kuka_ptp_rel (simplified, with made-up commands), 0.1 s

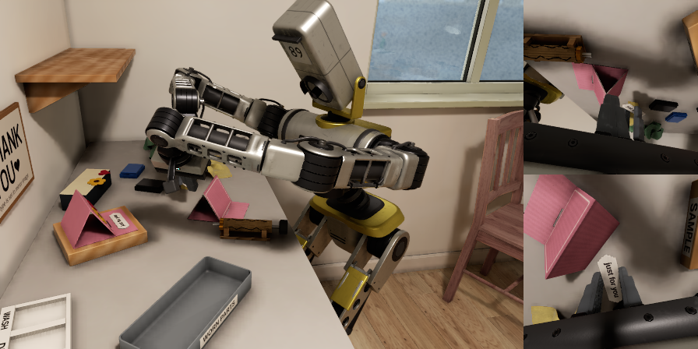R joints 122 52 -105 117 -71 93 -28, 378 -211 86, 3 -5 -100, 100 -1 3, 24. L joints 102 -2 -86 49 -49 100 -88, 433 -89 126, -46 -33 -83, 55 -83 3, 0. Torso joints 227. Base. Camera 880 633 523, -62 -67 -40, -75 67 4

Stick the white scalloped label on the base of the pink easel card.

R: PTP_REL {A1 1.68, A2 -1.69, A3 -0.32, A4 0.47, A5 2.14, A6 -0.44, A7 5.83}
R: GRIP(20.6)
L: PTP_REL {A1 0.00, A2 -0.03, A3 0.00, A4 -0.07, A5 0.00, A6 0.03, A7 -0.02}
